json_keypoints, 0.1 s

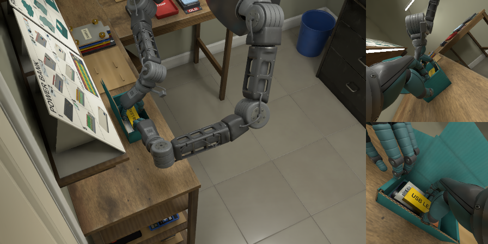R 518 130 836, 1 -10 -99, 100 3 0, 43, tips 15 19 124, 24 78 125, 7 76 125, -10 43 55. L 516 255 863, 12 -51 -85, 9 86 -50, 28, tips 15 -25 124, 20 -68 126, 4 -68 125, -13 -69 121. Base. Camera 773 1122 2110, -26 -54 -80, -90 43 0
{"right": {"points": [516.7, 142.0, 955.1, 486.0, 128.9, 835.6, 549.0, 130.7, 835.8], "thumb": [15.2, 18.6, 124.1], "index": [24.1, 77.7, 125.2], "middle": [6.6, 75.6, 124.9], "ring": [-9.9, 42.9, 55.3]}, "left": {"points": [501.1, 317.0, 965.1, 518.3, 275.9, 851.2, 513.8, 235.0, 875.2], "thumb": [14.8, -25.4, 124.4], "index": [20.4, -67.9, 125.7], "middle": [4.0, -68.1, 125.5], "ring": [-12.9, -69.0, 121.1]}, "base": [0.0, 0.0, 0.000]}

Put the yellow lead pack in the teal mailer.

{"right": {"points": [515.2, 141.6, 954.7, 479.8, 128.2, 835.2, 552.5, 130.4, 835.5], "thumb": [15.3, 10.8, 124.1], "index": [24.1, 78.1, 125.2], "middle": [6.6, 80.4, 124.9], "ring": [-9.9, 42.9, 55.2]}, "left": {"points": [499.2, 315.1, 958.5, 515.2, 274.2, 844.7, 511.2, 235.9, 866.4], "thumb": [14.9, -25.0, 123.9], "index": [20.2, -64.8, 125.3], "middle": [4.2, -63.8, 125.2], "ring": [-12.9, -69.0, 121.0]}, "base": [0.1, -0.2, 0.000]}
